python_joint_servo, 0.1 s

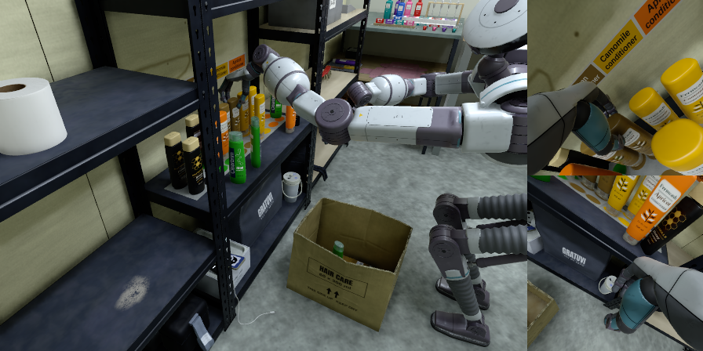R joints 92 56 -62 119 45 -79 59, 716 -224 577, -15 0 -99, 99 -1 -15, 51, tips 21 22 153, 30 94 155, 6 94 154. L joints 120 6 -56 50 23 -74 33, 1116 21 784, 16 20 -97, -99 1 -16, 37, tips 22 -29 153, 30 -87 155, 6 -86 154. Torso joints 164. Base. Camera 350 1212 1339, 38 -74 -55, -89 -46 0
right.servo_j([1.610, 0.986, -1.075, 2.081, 0.783, -1.385, 1.022])
right.gripper.move(0.051)
right.move_thumb(0.021, 0.022, 0.153)
right.move_index(0.030, 0.094, 0.155)
right.move_middle(0.006, 0.094, 0.154)
left.servo_j([2.093, 0.097, -0.976, 0.877, 0.404, -1.285, 0.578])
left.gripper.move(0.037)
left.move_thumb(0.022, -0.029, 0.153)
left.move_index(0.030, -0.087, 0.155)
left.move_middle(0.006, -0.086, 0.154)
torso.move(0.164)
base.move(0.000, 0.000, 0.000)

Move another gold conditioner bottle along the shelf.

right.move_thumb(0.022, 0.022, 0.153)
left.servo_j([2.092, 0.097, -0.976, 0.876, 0.404, -1.284, 0.578])
left.gripper.move(0.038)
left.move_thumb(0.022, -0.028, 0.153)
left.move_index(0.030, -0.089, 0.155)
left.move_middle(0.006, -0.088, 0.154)
